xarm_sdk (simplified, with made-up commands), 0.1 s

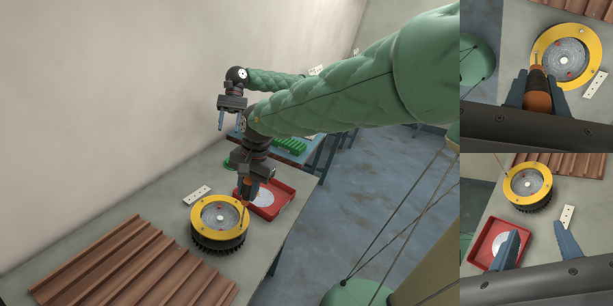R 834 -241 265, 7 71 -70, 99 -10 0, 50. L 769 64 229, 0 0 -100, 85 -53 0, 27. Base. Camera 841 551 658, -2 -85 -53, -100 -3 9
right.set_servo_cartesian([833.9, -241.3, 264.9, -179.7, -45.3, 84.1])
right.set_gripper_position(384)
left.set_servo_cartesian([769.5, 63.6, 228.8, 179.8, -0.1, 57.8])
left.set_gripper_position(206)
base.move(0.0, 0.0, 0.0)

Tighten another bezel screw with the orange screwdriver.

right.set_servo_cartesian([833.9, -241.3, 264.8, -179.7, -45.3, 84.0])
left.set_servo_cartesian([768.6, 63.0, 220.9, 179.9, -0.1, 53.9])
left.set_gripper_position(4)
